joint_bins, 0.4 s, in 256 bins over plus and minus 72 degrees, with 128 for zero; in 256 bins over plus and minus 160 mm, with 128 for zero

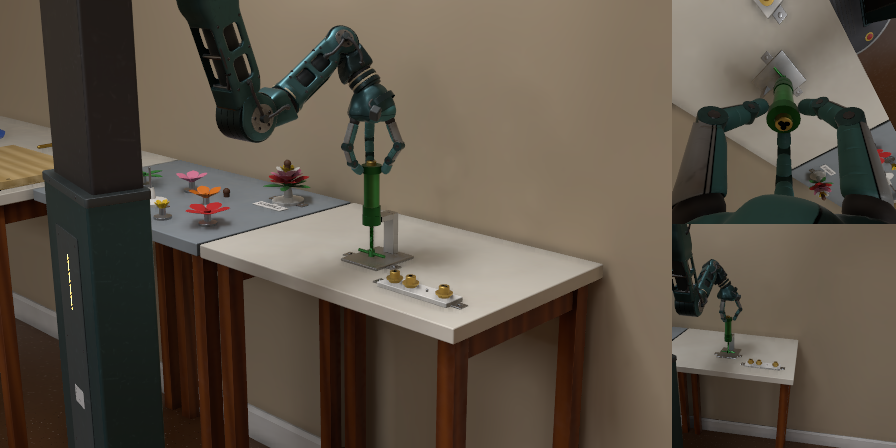R joints -14 12 109 -39 -104 -123, 451 23 201, -1 0 -100, -52 86 0, 41, tips 0 -30 152, 24 14 152, -25 14 153. Torso joints 821. Base. Camera -654 -1651 663, 50 82 -28, 85 -52 -1

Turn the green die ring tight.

141 118 141 178 159 54 39 128 132 128 125 127 128 133 125 128 128 128 128 128
